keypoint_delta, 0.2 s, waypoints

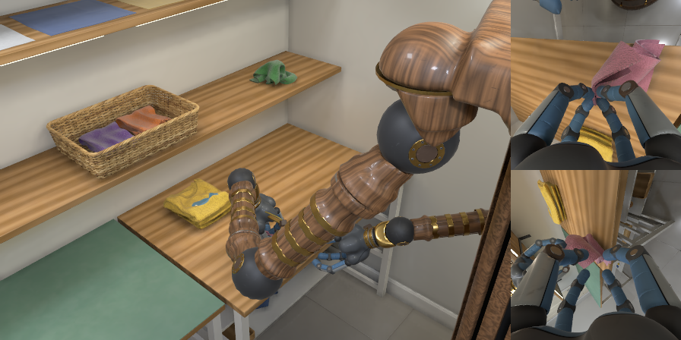R 166 1083 1157, -78 54 30, -6 41 -91, 44, tips 0 -32 179, 31 0 179, 0 31 178, -31 0 179. L 12 1068 1232, 26 93 27, 10 25 -96, 8, tips 0 14 175, 11 -3 174, 1 -14 174, -13 0 174. Base. Camera 1196, -2 55 83, 100 3 0

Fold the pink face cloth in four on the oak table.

R505509492502482518496495515t500501500i500500500m500500500r500500500 L518493518483504491486511477t500476483i468504474m499533475r533500474 B500500500
